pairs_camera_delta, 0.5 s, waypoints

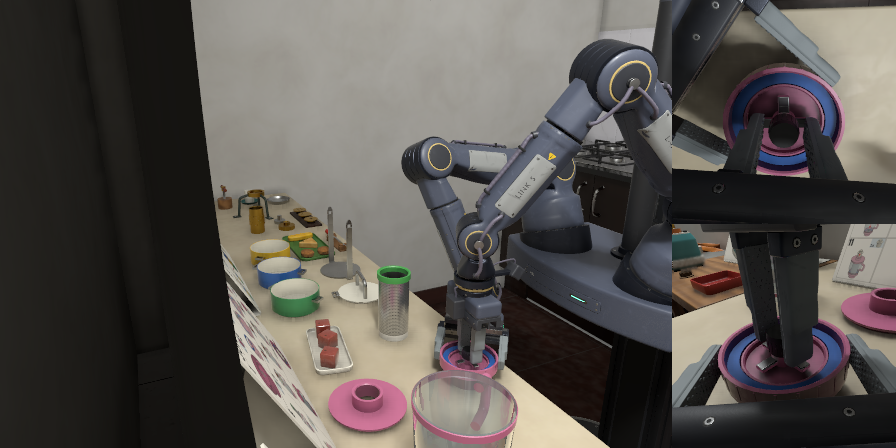R 247 246 925, -33 43 -84, -94 -8 33, 103. L 246 232 914, 3 95 31, 26 29 -92, 34. Base. Camera 572, -3 -95 -31

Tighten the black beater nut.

R: position x=+0 y=+0 z=+0 rotation rx=+0.1 ry=+0.0 rz=+0.0 grip=-9 | L: position x=+0 y=+0 z=+0 rotation rx=-1.9 ry=-56.0 rz=-17.9 | base forward=+0 left=+0 turn_left=+0.0
